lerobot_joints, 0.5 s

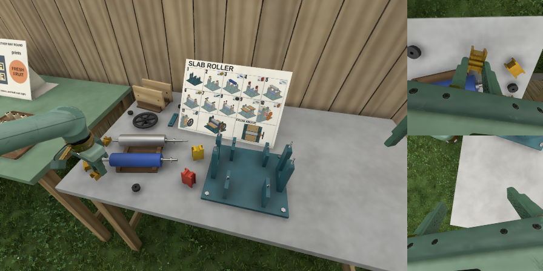R joints 140 92 -108 126 -131 141 -117, 321 -417 304, 1 0 -100, 99 15 1, 110. L joints 88 41 -101 73 112 -84 25, 564 301 57, 1 0 -100, 55 84 1, 25. Torso joints 325. Base. Head -6 43. Camera 154 -8 566, 73 -7 -68, -10 -100 0
{"right_j1.pos": 139.7, "right_j2.pos": 91.9, "right_j3.pos": -108.4, "right_j4.pos": 125.8, "right_j5.pos": -131.4, "right_j6.pos": 141.0, "right_j7.pos": -116.8, "right_grip.pos": 100, "left_j1.pos": 88.4, "left_j2.pos": 41.2, "left_j3.pos": -101.3, "left_j4.pos": 73.5, "left_j5.pos": 112.0, "left_j6.pos": -84.2, "left_j7.pos": 24.6, "left_grip.pos": 23, "t1.pos": 324.6, "forward.pos": 0.0, "left.pos": 0.0, "turn_left.pos": 0.0, "pan.pos": -5.6, "tilt.pos": 43.1}

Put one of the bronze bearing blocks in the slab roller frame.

{"right_j1.pos": 139.7, "right_j2.pos": 92.0, "right_j3.pos": -108.4, "right_j4.pos": 125.9, "right_j5.pos": -131.5, "right_j6.pos": 141.0, "right_j7.pos": -116.8, "right_grip.pos": 100, "left_j1.pos": 94.5, "left_j2.pos": 39.4, "left_j3.pos": -96.9, "left_j4.pos": 79.7, "left_j5.pos": 118.4, "left_j6.pos": -96.5, "left_j7.pos": 0.6, "left_grip.pos": 16, "t1.pos": 324.7, "forward.pos": 0.0, "left.pos": 0.0, "turn_left.pos": 0.0, "pan.pos": -5.6, "tilt.pos": 43.1}
